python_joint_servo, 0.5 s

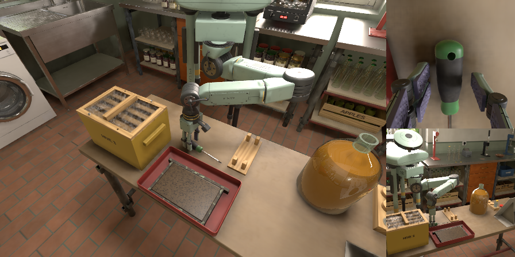R joints -55 98 88 143 83 84 -146, 508 -85 35, -1 0 -100, -85 53 1, 51. Torso joints 601. Base. Camera 1078 -5 686, -70 -9 -71, -12 99 -1
arm.servo_j([-0.963, 1.713, 1.541, 2.493, 1.454, 1.475, -2.543])
arm.gripper.move(0.051)
torso.move(0.601)
base.move(0.000, 0.000, 0.000)

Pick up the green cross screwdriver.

arm.servo_j([-0.960, 1.699, 1.590, 2.496, 1.505, 1.455, -2.548])
